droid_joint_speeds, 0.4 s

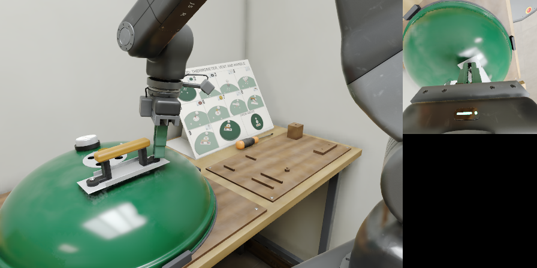R joints -30 32 96 9 47 -57, 472 199 156, 2 15 -99, -99 15 0, 7. Torso joints 439. Camera -78 359 410, 84 -40 -36, -44 -90 -2

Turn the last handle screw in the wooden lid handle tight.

[-0.04, -0.02, 0.06, -0.08, -0.08, 0.56, 0.80, 0.000]
